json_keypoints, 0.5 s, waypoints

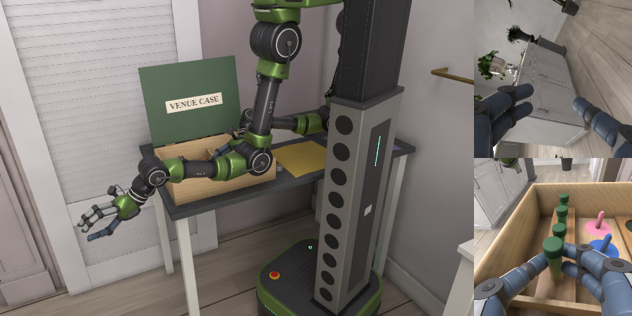R 265 332 82, 13 88 -46, 99 -14 2, 11, tips 0 -13 145, 12 15 146, -12 15 146. L 193 843 106, 2 98 -22, 31 -21 -93, 44, tips 0 31 146, 12 -30 147, -12 -30 146. Base. Camera -662 1035 715, 67 -58 -46, -67 -74 -4
{"right": {"points": [248.9, 226.9, 137.7, 249.7, 334.1, 81.7, 280.2, 329.8, 82.3], "thumb": [0.0, -12.8, 144.9], "index": [11.5, 14.9, 146.4], "middle": [-11.5, 15.4, 145.9]}, "left": {"points": [189.6, 725.6, 131.5, 202.4, 835.9, 76.0, 182.8, 849.5, 135.0], "thumb": [0.0, 31.0, 145.5], "index": [11.5, -29.8, 146.5], "middle": [-11.5, -29.8, 146.5]}, "base": [0.0, 0.0, 0.000]}

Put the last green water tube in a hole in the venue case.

{"right": {"points": [249.2, 227.4, 125.0, 255.4, 333.8, 69.0, 275.2, 331.0, 69.4], "thumb": [0.0, -1.5, 140.5], "index": [11.5, 4.0, 142.4], "middle": [-11.5, 6.7, 142.6]}, "left": {"points": [189.6, 725.8, 131.4, 202.5, 836.0, 75.5, 182.7, 849.7, 135.1], "thumb": [0.0, 30.9, 145.5], "index": [11.5, -30.7, 146.9], "middle": [-11.5, -30.7, 146.9]}, "base": [-0.1, 0.2, 0.000]}
